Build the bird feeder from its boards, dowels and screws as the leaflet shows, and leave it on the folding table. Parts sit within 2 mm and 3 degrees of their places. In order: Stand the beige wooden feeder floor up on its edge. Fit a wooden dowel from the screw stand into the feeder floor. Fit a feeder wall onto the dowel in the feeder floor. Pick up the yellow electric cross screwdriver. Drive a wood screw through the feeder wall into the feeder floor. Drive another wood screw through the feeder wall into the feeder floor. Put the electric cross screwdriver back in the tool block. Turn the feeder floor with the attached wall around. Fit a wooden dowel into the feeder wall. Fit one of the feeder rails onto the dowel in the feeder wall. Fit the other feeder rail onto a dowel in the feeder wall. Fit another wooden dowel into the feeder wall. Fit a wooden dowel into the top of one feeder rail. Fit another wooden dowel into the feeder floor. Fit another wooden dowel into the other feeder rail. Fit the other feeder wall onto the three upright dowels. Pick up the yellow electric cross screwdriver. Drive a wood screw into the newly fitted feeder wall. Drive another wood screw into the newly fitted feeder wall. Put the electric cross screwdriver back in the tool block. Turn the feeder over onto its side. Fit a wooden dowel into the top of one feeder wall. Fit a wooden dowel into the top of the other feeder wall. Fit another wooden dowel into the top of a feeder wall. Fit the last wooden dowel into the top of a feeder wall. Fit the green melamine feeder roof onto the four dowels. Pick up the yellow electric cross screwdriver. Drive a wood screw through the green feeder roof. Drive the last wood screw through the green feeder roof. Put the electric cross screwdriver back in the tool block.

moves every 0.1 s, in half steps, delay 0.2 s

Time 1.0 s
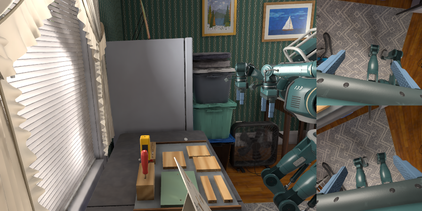C513 R626585607500600499515501599110e661540673 L635584530499600499515501599110e677525468

hold
R500496500 L500496500
R500486500e500486500 L500486500e500486500
R500474500e500472500 L500474500e500472500
R500462500e500462500 L500462500e500460500
R500452500e500456500 L500452500e502456500
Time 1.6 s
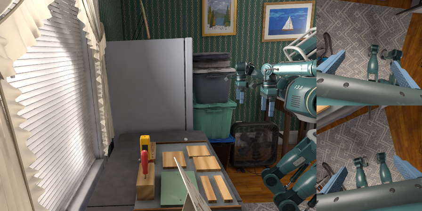C513 R626582607500600499515501599110e661537673 L635581530499600499515501599110e677523468

R500444500e502452498 L500444500e502454502
R500452500e500456498 L500454500e500458500
R500456500e500458500 L500458500e500458500
R500458500e500458500 L500458500e500456500
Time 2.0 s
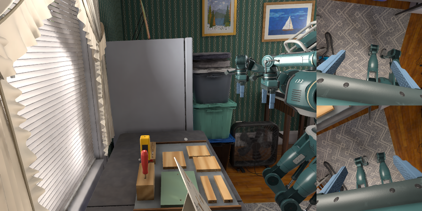C513 R626571607500600499515501599110e661528672 L635571529499600499515501599110e677513468

R500456500e500456500 L500456500e500456500
R500458500e500456500 L500456500e500456500
R500460500e500458500 L500458500e500458500
R500460500e500458500 L500460500e500458500
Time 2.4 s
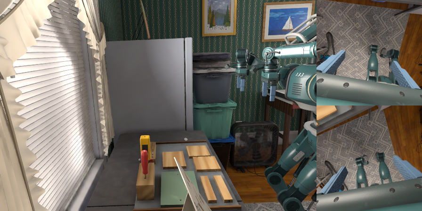C513 R626563607500600499515501599110e661521672 L635563529499600499515501599110e677507468

R500458500e500458500 L500458500e500458500
R500458500e500458500 L500458500e500458500
R500460500e500458500 L500460500e500458500
R500460500e500460500 L500462500e500458500
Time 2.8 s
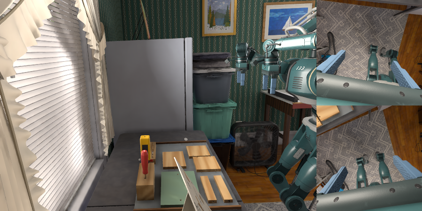C513 R626554607500600499515501599110e661510672 L635553529499600499515501599110e677495468

R500466500e498462502 L500466500e498460500
R500476500e498470502 L500476500e496468498
Re500484502
L500498500
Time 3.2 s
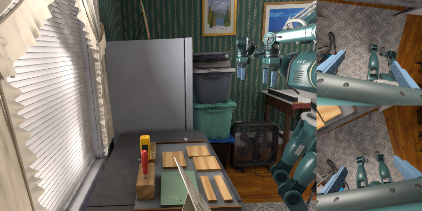C513 R626546607500600499515501599110e661502673 L635546530499600499515501599110e677487468

R500500500
hold
hold
hold
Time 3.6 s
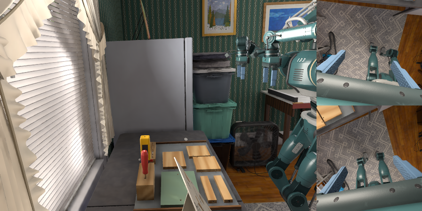C513 R626546607500600499515501599110e661502673 L635546530499600499515501599110e677487468

B504503501
B512507503
B521513505
B529518508
B536523510
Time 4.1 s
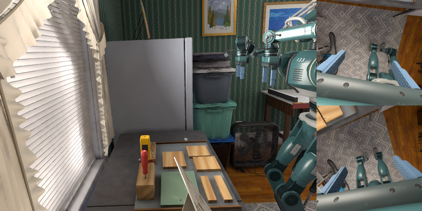C513 R624546605500600499514501599110e659502672 L632545528499600499514501599110e675487467

B542526511
B548530512
B553533514
B557536515
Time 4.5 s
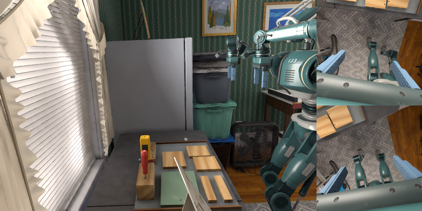C513 R606546594500600499511501599110e641502663 L616545517499600499512501599110e663487459

B559538515
B559538515
B559538516
B558537516
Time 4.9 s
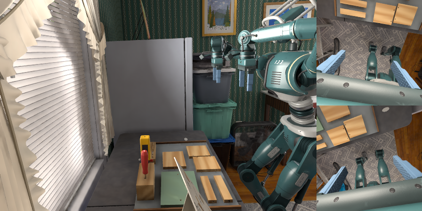C513 R575546575500600499506501600110e604502643 L590545499499600499507501600110e637487441

B555535514
B551532513
B547529512
B541525511
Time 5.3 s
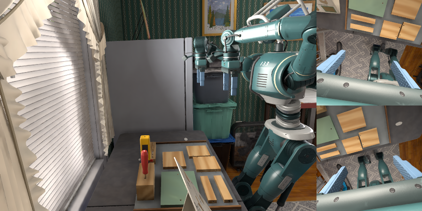C513 R550546556500600499502501600110e576502626 L568546481500600499502501600110e618487425

B534522509
B526517507
B518511505
B510506503
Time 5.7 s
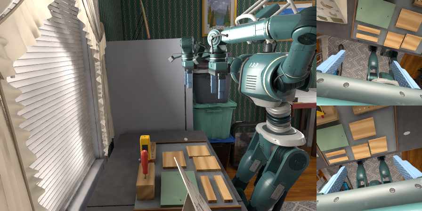C513 R536547545500600499500501600110e562502617 L555546470500600499500501600110e608487417

hold
hold
hold
hold
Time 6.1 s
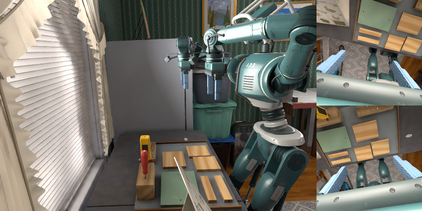C513 R532546542500600499499501600110e556502613 L553545468500600499499501600110e604487413

hold
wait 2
E499502
E495517
E488542
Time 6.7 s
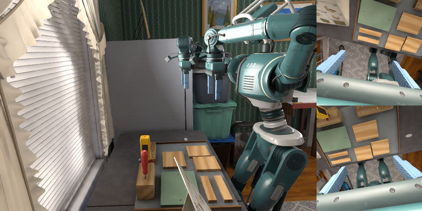C513 R532546542500600499499501600110e556502613 L553545468499600499499501600110e604487413

E481563
E480566
E486547
hold
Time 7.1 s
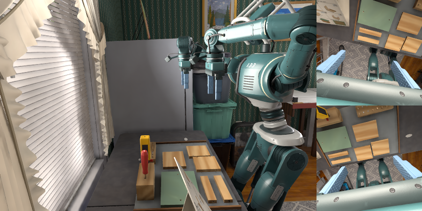C513 R532546542500600499499501600110e556502613 L553545468499600499499501600110e604487413

hold
hold
hold
hold
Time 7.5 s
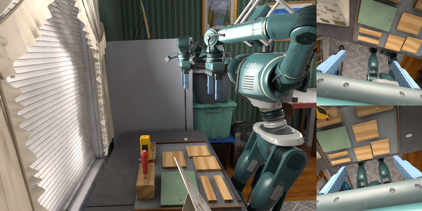C513 R532546542500600499499501600110e556502613 L553545468499600499499501600110e604487413

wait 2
L500500498
L500500494500498500500
L498500486500494502500
L496500480502490502500e518506490
L497502472502488504500e524506489
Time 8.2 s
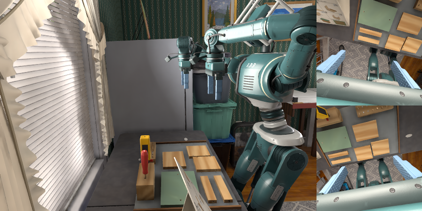C513 R532546542500600499499501600110e556502613 L552545466499600499497501600110e605488413

L497502466502486504500e528510485
L499504462504484504500e530516483
L499506458506482504500e534520481
L501510454506480504500e536524479
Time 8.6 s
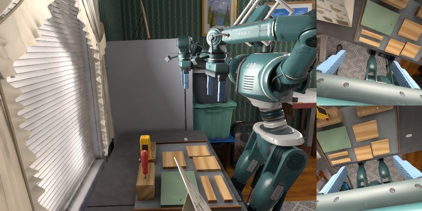C513 R532546542500600499499501600110e556502613 L552546460496600501487498599110e611490410

L503512452506480502500e537530477
L503518452508478502500e537536477
L503522454510478502500e537540477
L505528460512480502500e535546477
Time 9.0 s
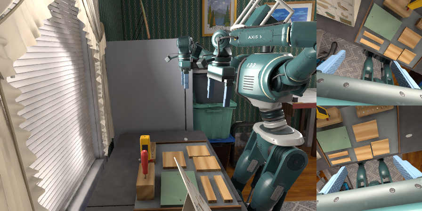C513 R532546542500600499499501600110e556502613 L552549450494600506473492596110e618497405

L505534466512482502500e529554477
L503540472514484500500e522558478
L500544482516486498500e516562480
L498548492516488498500e508566482
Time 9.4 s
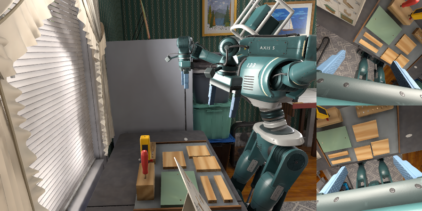C513 R532546542500600499499501600110e556502613 L553555443491599514462484591110e624505401

L498550504516492498500e500568486
L494552516514496496500e490566488
L491554528514498496500e478564492
L487552538512502496500
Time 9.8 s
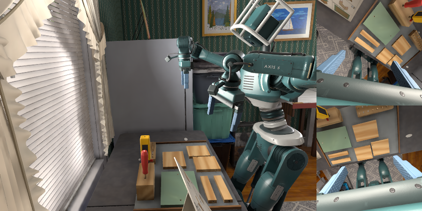C513 R532546542500600499499501600110e556502613 L553566443491596526455473585110e625522397

L485548548510508496500
L487546554508510494500e450558503
L485540560506512496500e446538507
L485534562502516498500e442528511
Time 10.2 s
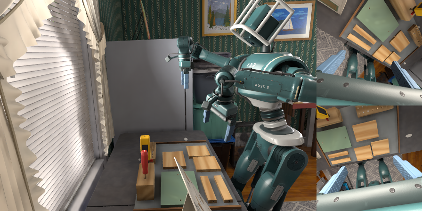C513 R532546542500600499499501600110e556502613 L550577453496594534457468584110e616536397

L487532564500518498500e440524513
L489530562496518498500e436512517
L489526558492518500500e436504519
L491522552490520502500e438498521
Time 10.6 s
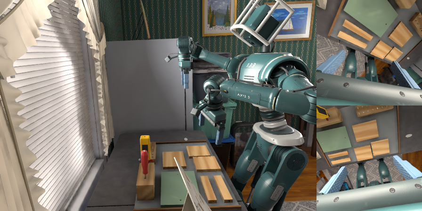C513 R532546542500600499499501600110e556502613 L547583465501594535466468588110e607540398

L493518546488520502500e440490523
L495516538486518504500e446484523
L495514532486516504500e449484525
L495514526484516504500e454480523
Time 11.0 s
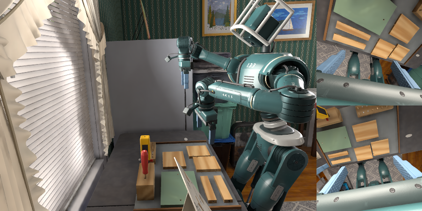C513 R532546542500600499499501600110e556502613 L545588476504597525481476595110e591539404

L494512518484514504500e457472523
L494510512484512504500e464472521
L494508508484510506500e468472519
L496506504486510506500e476474519
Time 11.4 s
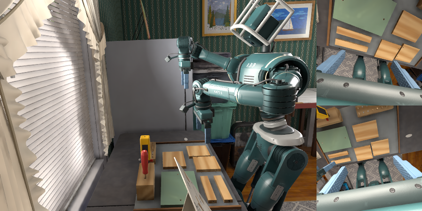C513 R532546542500600499499501600110e556502613 L544590480504599514491486599110e583535408

L496504502488508504500
L496502500490506502500e484478514
L496504498492504502500
L496500498494504502500
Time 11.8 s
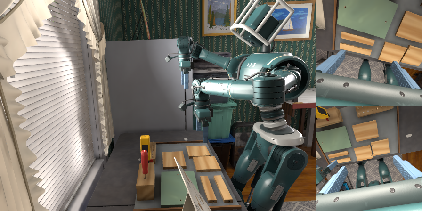C513 R532546542500600499499501600110e556502613 L543591481501600504498496600110e578530411

L498500500496502502500
hold
hold
hold
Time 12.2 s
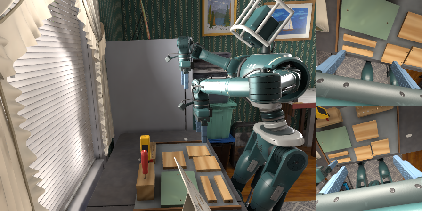C513 R532546542500600499499501600110e556502613 L542591481500600500500500600110e576528413

R496522504498500500460 L490520512506500500460e494504504
R490548508494500500460 L477542528516500500460e488518510
R484580516490500500460e498518516 L461566545526500501460e484534514
R480600520486500500460e497562540 L451584557532500501460
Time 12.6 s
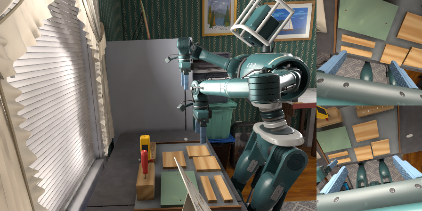C513 R532549543500600498499502600104e556503614 L541594482500600503500497600099e575528414

R478606520484500500460e497580546 L447590563534500501460
R478612522484502500460 L445592565536500503460
R478610522486502502460 L445590563538500503460
R480608520486500502467 L447590561538500503460
